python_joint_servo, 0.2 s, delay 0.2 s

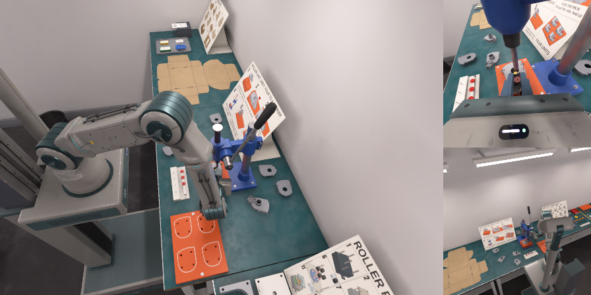R joints 22 57 -7 110 74 71 13, 511 -19 90, 21 86 -47, 97 -24 -1, 14. Torso joints 599. Camera 398 -526 888, 16 62 -77, 98 -22 2
arm.servo_j([0.378, 0.993, -0.123, 1.922, 1.294, 1.241, 0.223])
arm.gripper.move(0.014)
torso.move(0.599)

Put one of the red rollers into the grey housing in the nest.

arm.servo_j([0.376, 1.001, -0.123, 1.914, 1.293, 1.241, 0.231])
arm.gripper.move(0.029)
